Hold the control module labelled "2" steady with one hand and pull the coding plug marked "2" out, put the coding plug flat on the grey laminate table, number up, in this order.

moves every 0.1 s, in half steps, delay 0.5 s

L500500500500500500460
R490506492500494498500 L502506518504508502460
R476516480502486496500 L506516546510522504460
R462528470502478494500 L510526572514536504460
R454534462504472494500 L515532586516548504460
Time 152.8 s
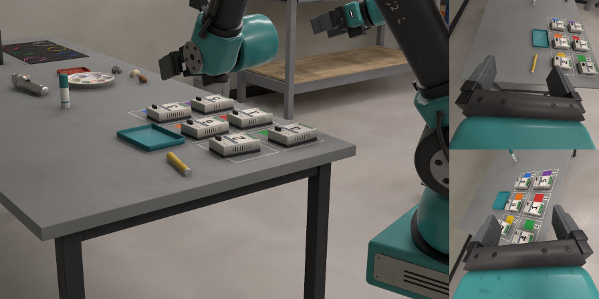C519 R560571695414537535545523586094 L485571580445539574582506557094

R444542456504468492500 L517538594516554504466
R442546452504466490500 L517542592514558502500
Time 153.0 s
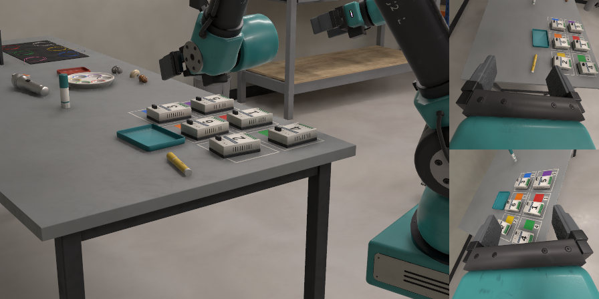C519 R559572694414538534544523587094 L485571581447538576583506555083

R442550450506464490500 L517544590512560502500
R444552450506464490500 L519544586508560504500
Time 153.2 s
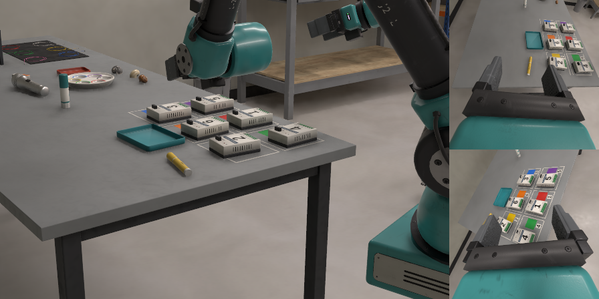C519 R554575690412540525535521591094 L487575591461531586591504540061

R444554452506464488500 L518548582502560506500
R446554454508464488500 L516550578496560508500
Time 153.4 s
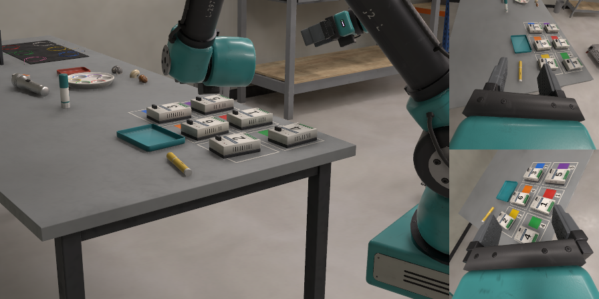C519 R550579686411542517527519594094 L488578599474527593597504526047

R448554456510466488500 L516550574490558510500
R448558456510466488500 L516554574484556512500
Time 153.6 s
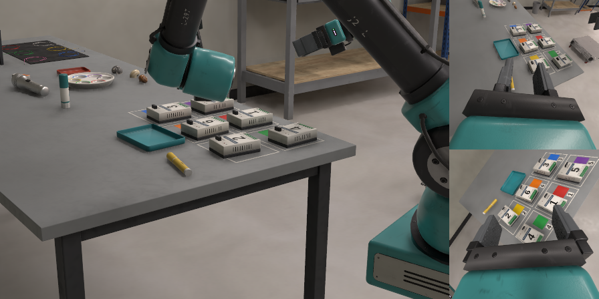C519 R543584681411545506515516598094 L490583609495522597600504504031

R450558456510468488500 L514554570478552516500
R452560458510468488500 L512556566474550518500
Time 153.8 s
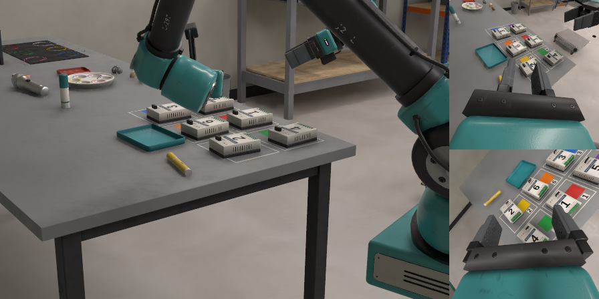C519 R537590676413549495502513599094 L492588618517521596598506481031

R452560458512468488500 L510556564470546520500
R456560460512470490500 L508556560468540524500
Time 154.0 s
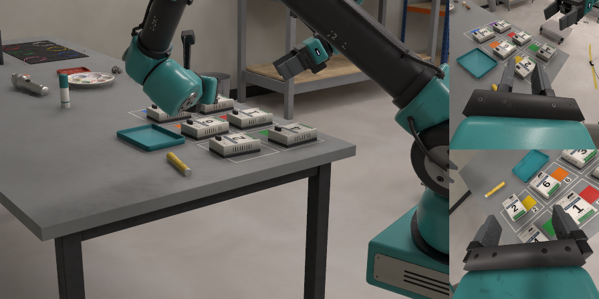C519 R531596671416553486489510599094 L494594626537524589591508460031

R462552466510474490500 L506552552468534524500
R468544472510478492500 L506546544472526522500
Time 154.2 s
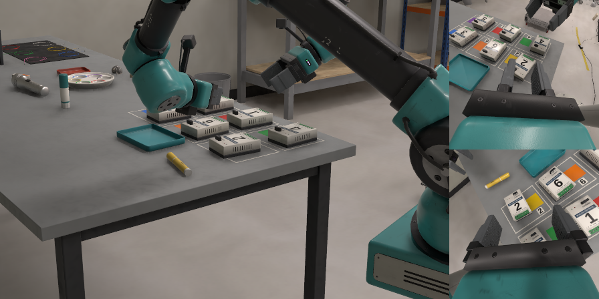C519 R525603666421557478477507597094 L495599634553533578581509442031

R478528482508486494500 L504530530480516516500
R490514492 L502514514490506510500
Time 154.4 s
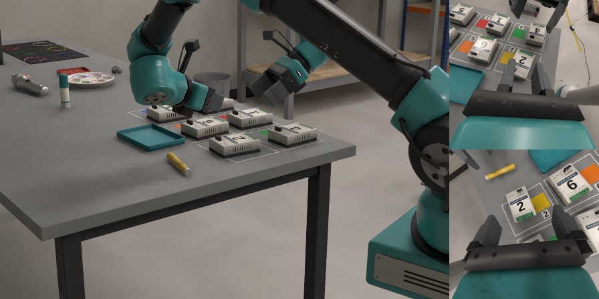C519 R520609662427561471465504594094 L496606641563545563568507427031

R496504498500498500500 L500504502498502504500
hold
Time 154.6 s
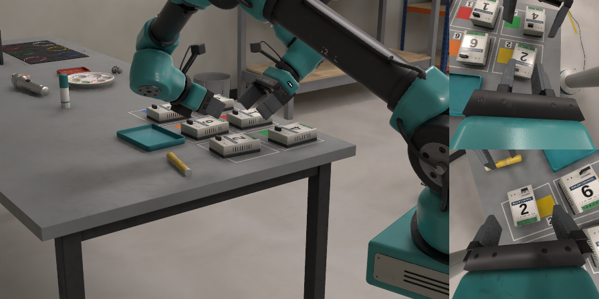C519 R516615658433565466456502590094 L497611647566558548557504418031

R502500500500500500500 L500500500500500500500
hold
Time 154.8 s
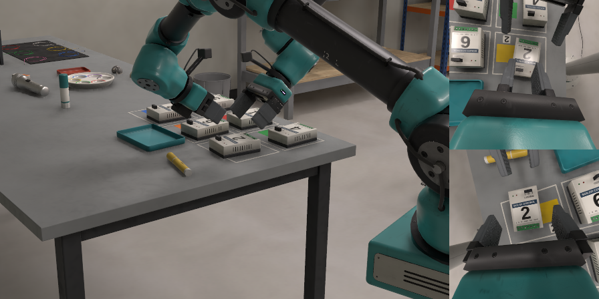C519 R513619656436568464451500587094 L497615650565565538551500414031

R500500500
hold
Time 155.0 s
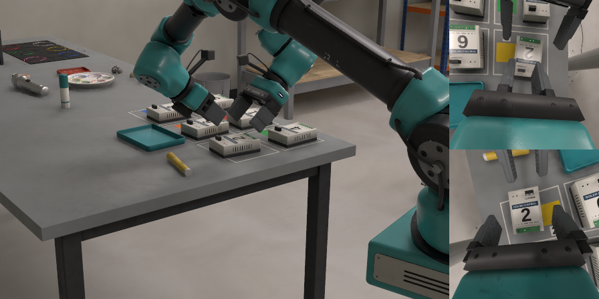C519 R512619655437568463450500587094 L497616650564567537550500413031

L500500500500500500497
R496506498 L504504504
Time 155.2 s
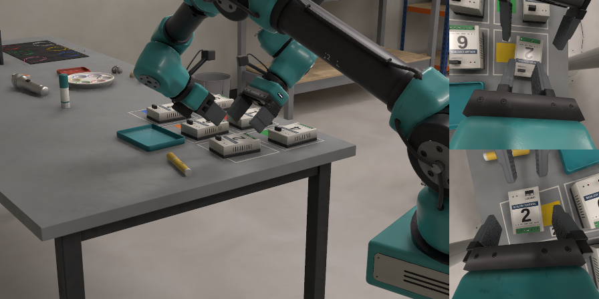C519 R513619656437568463450500587094 L497616650564567537550500413031

R488518494 L510512506
R484528492 L514518508
R484532492500500500490 L514522508
R490532494 L512524506500498500500
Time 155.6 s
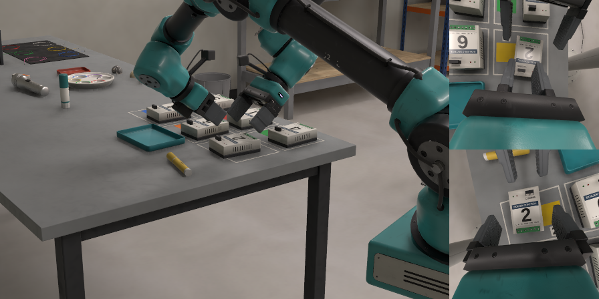C519 R513619656437568463450500587094 L497616650564567537550500413031

R494528496500498500460 L506524504
R498520498500498500460 L502520502
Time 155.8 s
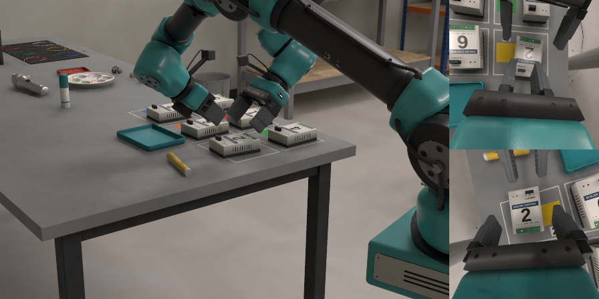C519 R511621655437568463450500587094 L498617651564567537550500413028

R500510500500500500460 L502518500
R502502500500500500490 L502514500
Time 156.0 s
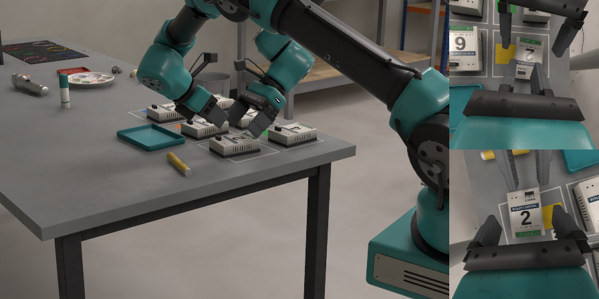C519 R510624654437568463450500587093 L499618652564567537550500413028

R500502500500500500490 L500514500500500500472
R500504500500500500490
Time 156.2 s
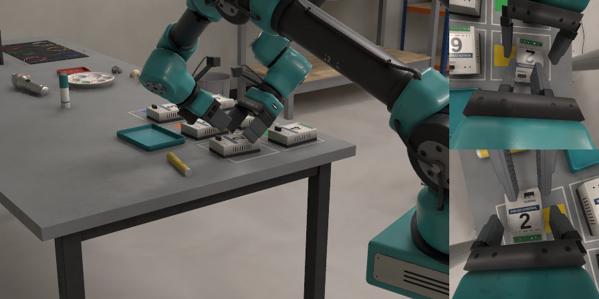C519 R509627654437568463450500586080 L501621652564567538551500414028

hold
R498508500 L500500500
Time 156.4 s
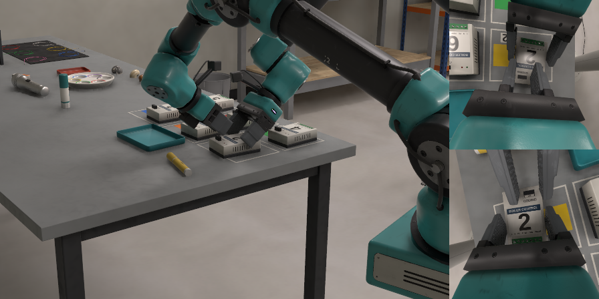C519 R509628654437568463449500586070 L501623653564567538551500414028

R498512498
R498514498
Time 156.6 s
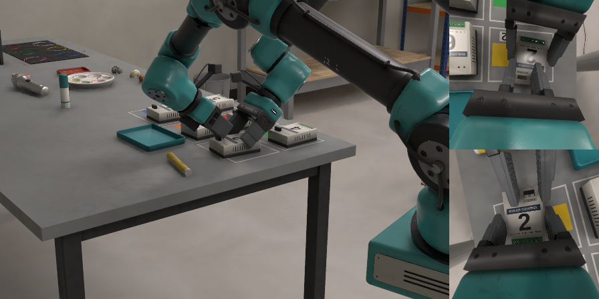C519 R509628654437568463449500586069 L501625653564567538551500414027

hold
hold
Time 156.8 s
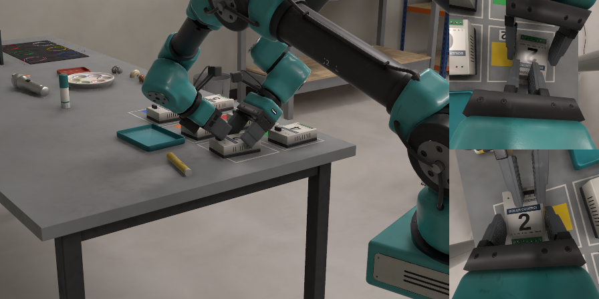C519 R509628654437568463449500586069 L501625653564567538551500414017

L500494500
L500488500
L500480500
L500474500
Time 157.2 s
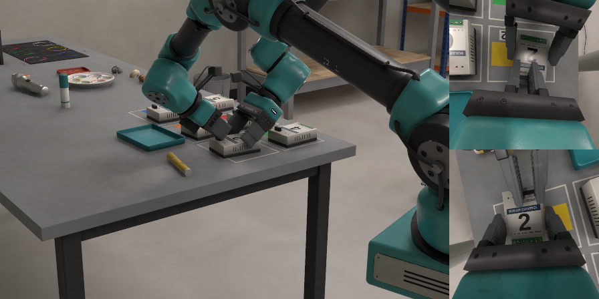C519 R509628654437568463449500586069 L501625653564567538551500414017

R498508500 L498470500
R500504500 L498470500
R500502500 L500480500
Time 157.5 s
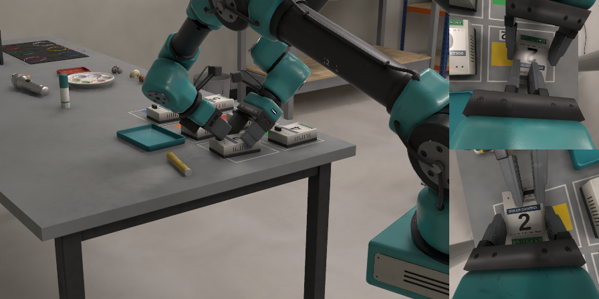C519 R509628654437568463449500586069 L501625653564567538551500414017

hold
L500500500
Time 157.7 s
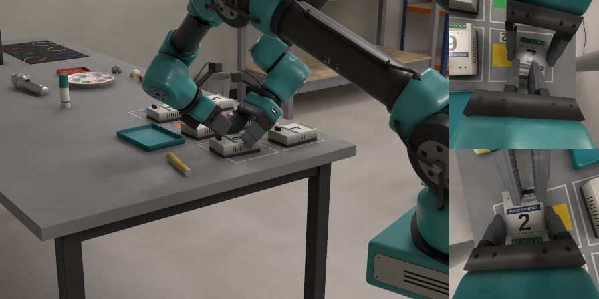C519 R509628654437568463449500586069 L501622653564567538551500414018

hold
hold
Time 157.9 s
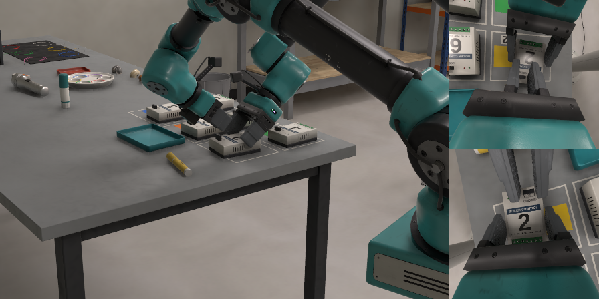C519 R509628654437568463449500586069 L501618653564567538551500414011

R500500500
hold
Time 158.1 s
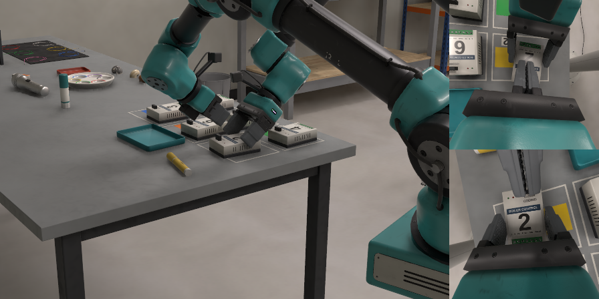C519 R509628654437568463449500586069 L501617653564567538551500414000

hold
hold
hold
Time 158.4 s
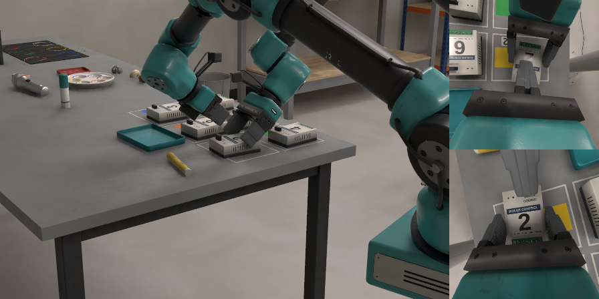C519 R509628654437568463449500586069 L501617653564567538551500414000

L500500500500500500528
hold
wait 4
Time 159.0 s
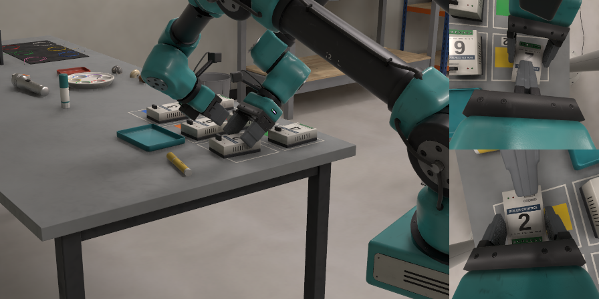C519 R509628654437568463449500586069 L501617653564567538551500414002

L500506500
L500518500
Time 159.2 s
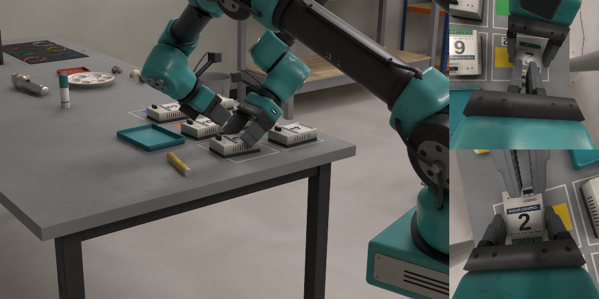C519 R509628654437568463449500586069 L501617653564567538551500414020

L500528500
L500528500
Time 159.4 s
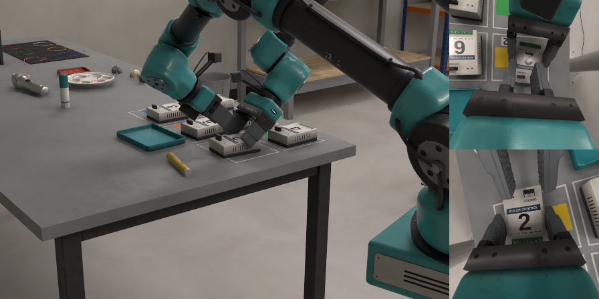C519 R509628654437568463449500586069 L501617653564567538551500414028

R500502500 L500524500
R498504500 L500518500
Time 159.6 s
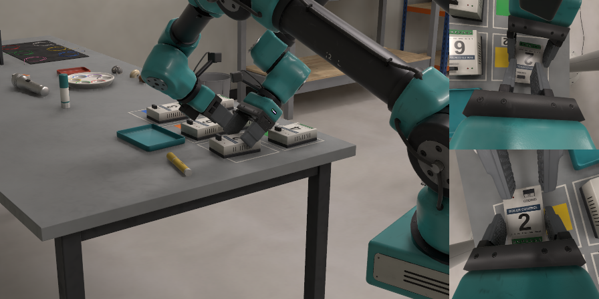C519 R509628654437568463449500586069 L501618653564567538551500414028

R498508498 L500514500
R498510498 L500508500
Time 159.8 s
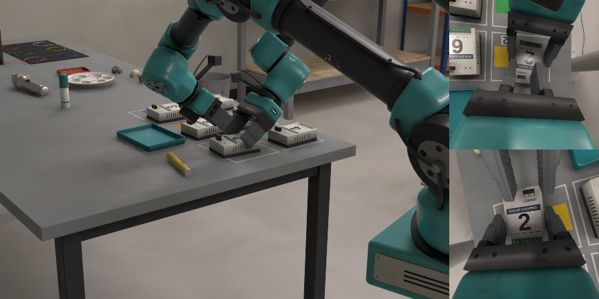C519 R509628654437568463449500586069 L501621653564567538551500414028

R498512498 L500504500500500500472
R498514498
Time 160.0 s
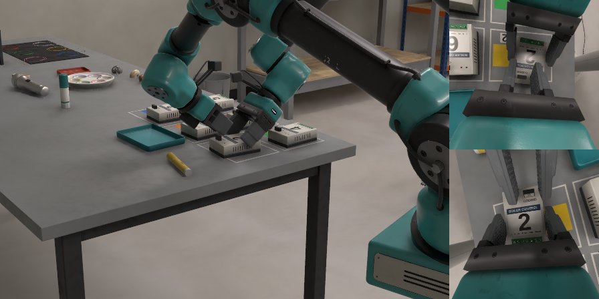C519 R509628654437568463449500586069 L501623653564567538551500414028

hold
hold
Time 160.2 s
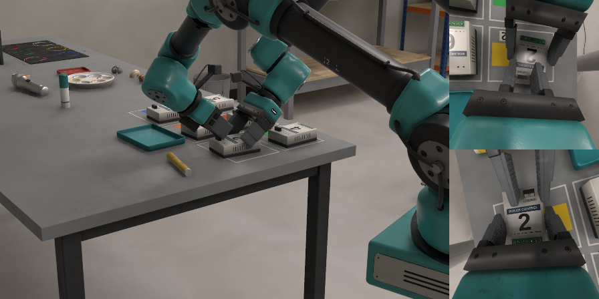C519 R509628654437568463449500586069 L501625653564567538551500414028

hold
hold
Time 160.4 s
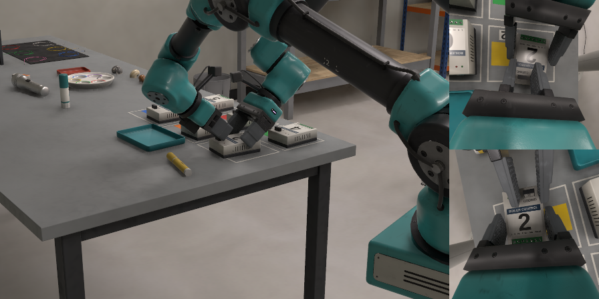C519 R509628654437568463449500586069 L501625652564567538551500414027

hold
L500496500
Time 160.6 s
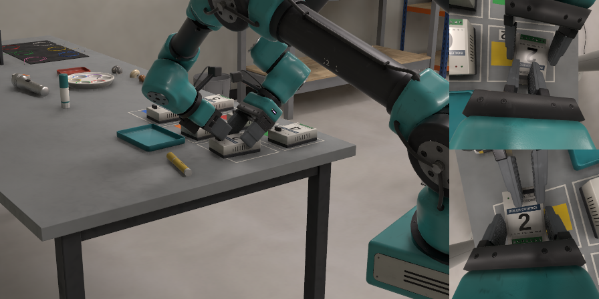C519 R509628654437568463449500586069 L501625653564567538551500414017

L500494500
L500490500
L500488500
L500488500
L500488500
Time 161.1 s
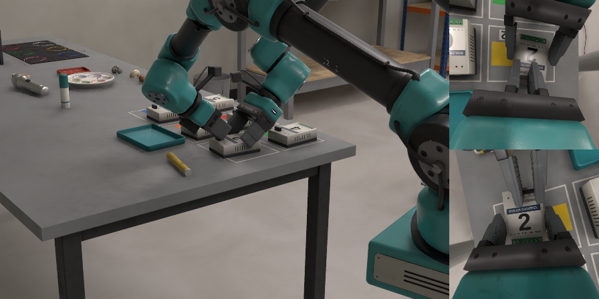C519 R509628654437568463449500586069 L501625653564567538551500414017

L500490500
L500488500
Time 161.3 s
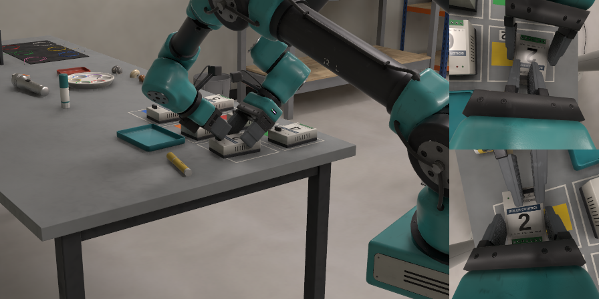C519 R509628654437568463449500586069 L501625653564567538551500414017

L500488500
L500490500
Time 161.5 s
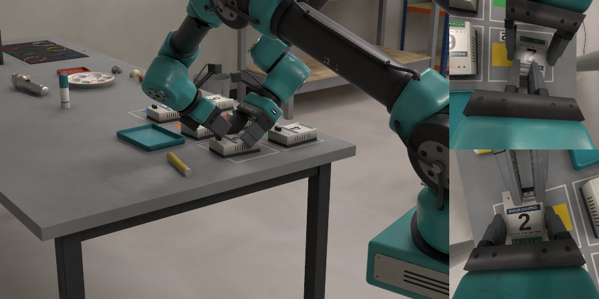C519 R509628654437568463449500586069 L501623653564567538551500414017

L498490500
L498490500
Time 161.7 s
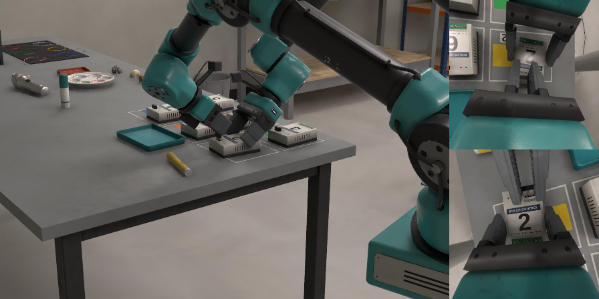C519 R509628654437568463449500586069 L501622652564567538551500414017

hold
hold
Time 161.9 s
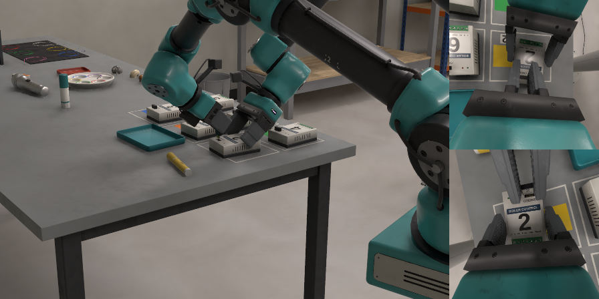C519 R509628654437568463449500586069 L501621652564567538551500414017

hold
R500508498500500500507 L488500486500498498507
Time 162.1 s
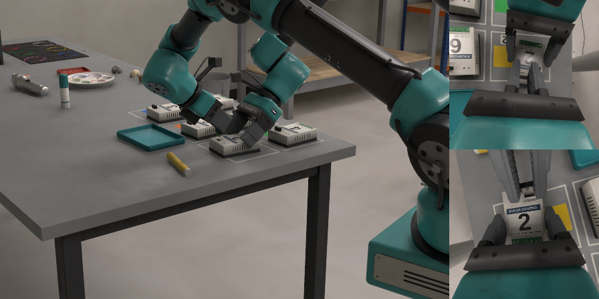C519 R509628654437568463449500586069 L501619652564567538551500414017

R500502500500500500524 L474500470502496496500
R500500500 L462500456502494494500
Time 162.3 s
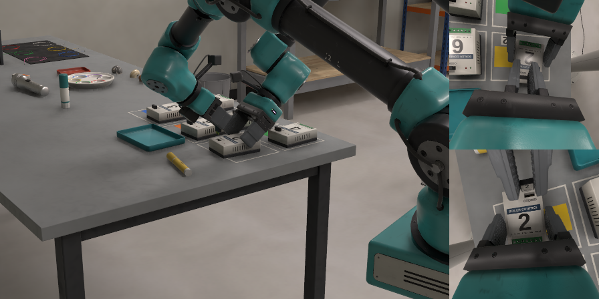C519 R509628654437568463449500586069 L501619652564567538551500414017

L458502450502494494500
L450504440504492494500
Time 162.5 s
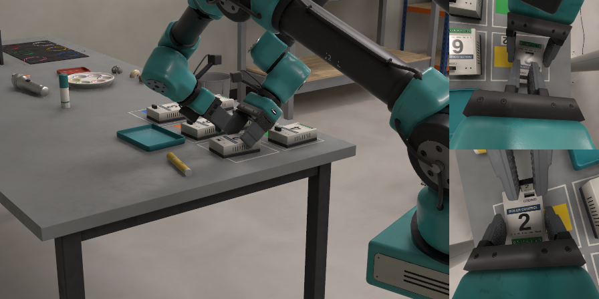C519 R509628654437568463449500586069 L501619652564567538551500414017

R502498500 L446506434504490492507
R502490500 L444508432504490492500
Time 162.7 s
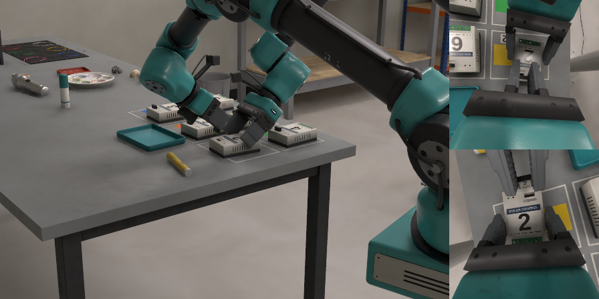C519 R509629654437568463449500586078 L498619649564566539552500415017

R504480504 L444508434506490492500
R510472506 L444512434506488494500
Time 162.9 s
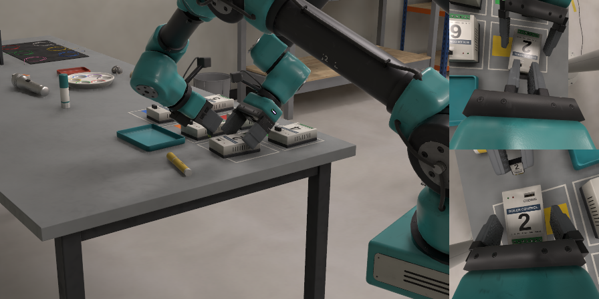C519 R509629654437568463449500586093 L494619644565564541554499416017

R514466508 L446516436506488494500
R518458510 L452516444506490496500
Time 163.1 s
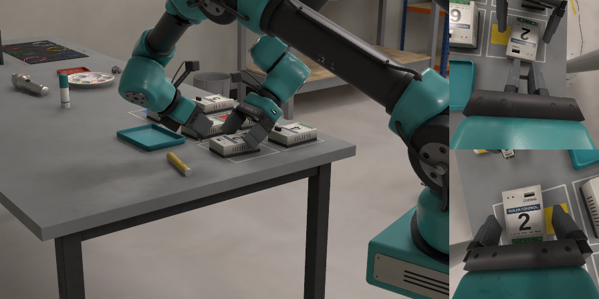C519 R509628654437568463449500586093 L488620637565562545557499418017

R522452514 L460518454504492496500
R528452518 L470518466502492496500
